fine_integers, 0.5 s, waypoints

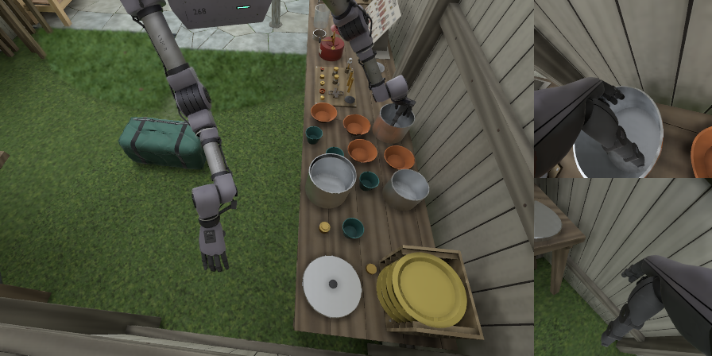R 606 -117 980, 1 -1 -100, 100 0 1, 96, tips 15 -12 123, 26 105 124, 5 106 125, -16 106 122, -40 102 103. L 91 760 928, 23 0 -97, 50 -86 12, 96, tips 15 11 123, 26 -105 124, 5 -106 125, -16 -105 122, -39 -98 105. Base. Camera 868 12 1867, -51 6 -86, 15 99 -2
60604,-11713,98017,22211,22105,3,9600,1502,-1207,12306,2592,10544,12443,500,10634,12532,-1610,10619,12174,-3973,10203,10318,9070,76019,92790,29464,8182,3496,9600,1511,1113,12335,2586,-10482,12442,500,-10550,12517,-1601,-10517,12177,-3885,-9805,10525,0,0,0

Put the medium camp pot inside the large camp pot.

60612,-11719,98017,22215,22109,3,9600,1499,-1201,12307,2591,10539,12445,500,10631,12533,-1610,10615,12175,-3972,10200,10320,9055,75903,89129,29464,8182,3496,9600,1504,1809,12071,2609,-11105,12170,500,-11171,12245,-1621,-11228,11907,-4001,-10480,10192,2,7,1
